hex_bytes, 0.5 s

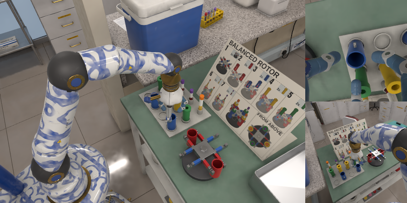R 23 748 582, -1 100 0, 20 0 98, 56, tips 0 -36 147, 31 18 147, -31 18 146. Camera 1741, -5 76 65, 100 7 0

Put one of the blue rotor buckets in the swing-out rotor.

7E68049387F87F08FAB1280085D8007AC7CD8018467DB801
